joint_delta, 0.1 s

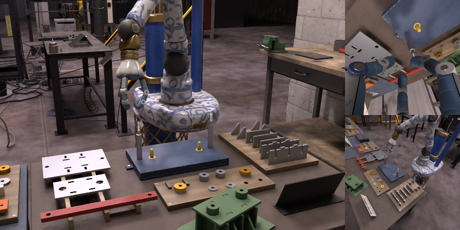R joints 41 6 -8 119 22 37 -86, 388 -295 1021, 37 -11 -92, 87 38 31, 32, tips 0 -24 146, 21 12 146, -21 12 147. Torso joints 519. Base. Camera 1513 -588 1388, -88 34 -33, 36 93 0

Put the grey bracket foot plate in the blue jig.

R596522474494652528309499t500500500i500500500m500500500 B500500500
